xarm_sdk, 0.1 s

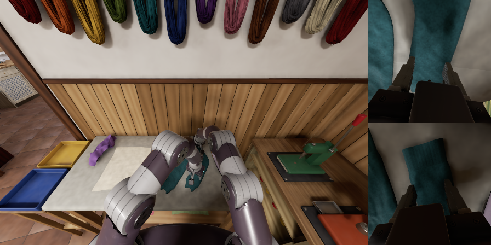R 655 -81 889, 31 13 -94, 38 -92 0, 56. L 435 -70 891, 13 -7 -99, -46 -89 1, 56. Base. Camera 51 0 1625, 77 0 -63, 0 -100 0
right.set_servo_cartesian([655.3, -81.2, 889.1, -179.9, -19.4, 22.4])
right.set_gripper_position(506)
left.set_servo_cartesian([435.3, -69.8, 891.2, 179.7, -8.4, -27.4])
left.set_gripper_position(506)
base.move(0.0, 0.0, 0.0)

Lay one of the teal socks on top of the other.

right.set_servo_cartesian([655.2, -81.3, 889.0, -179.8, -19.3, 22.4])
left.set_servo_cartesian([435.7, -69.4, 890.8, 179.6, -8.3, -27.4])
base.move(-0.1, 0.0, 0.0)
